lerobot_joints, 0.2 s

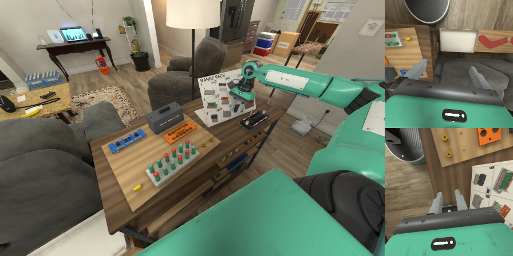R joints 108 80 -108 101 -76 86 -78, 508 -488 174, -3 20 -98, 99 15 0, 32. L joints 151 69 -123 123 120 -100 50, 405 349 367, 0 0 -100, 0 100 0, 110. Torso joints 626. Base. Head -28 45. Camera 126 -38 600, 63 -33 -71, -46 -89 0
{"right_j1.pos": 107.7, "right_j2.pos": 79.6, "right_j3.pos": -108.4, "right_j4.pos": 100.8, "right_j5.pos": -75.9, "right_j6.pos": 86.2, "right_j7.pos": -78.3, "right_grip.pos": 29, "left_j1.pos": 150.7, "left_j2.pos": 69.0, "left_j3.pos": -123.1, "left_j4.pos": 122.7, "left_j5.pos": 119.7, "left_j6.pos": -100.3, "left_j7.pos": 50.4, "left_grip.pos": 100, "t1.pos": 626.3, "forward.pos": 0.0, "left.pos": 0.0, "turn_left.pos": 0.0, "pan.pos": -27.5, "tilt.pos": 45.0}

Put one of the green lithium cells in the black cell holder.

{"right_j1.pos": 108.6, "right_j2.pos": 76.4, "right_j3.pos": -110.4, "right_j4.pos": 106.2, "right_j5.pos": -77.1, "right_j6.pos": 83.0, "right_j7.pos": -70.4, "right_grip.pos": 29, "left_j1.pos": 150.8, "left_j2.pos": 68.9, "left_j3.pos": -123.1, "left_j4.pos": 122.6, "left_j5.pos": 119.9, "left_j6.pos": -100.4, "left_j7.pos": 50.3, "left_grip.pos": 100, "t1.pos": 624.7, "forward.pos": 0.0, "left.pos": 0.0, "turn_left.pos": 0.0, "pan.pos": -27.4, "tilt.pos": 45.0}
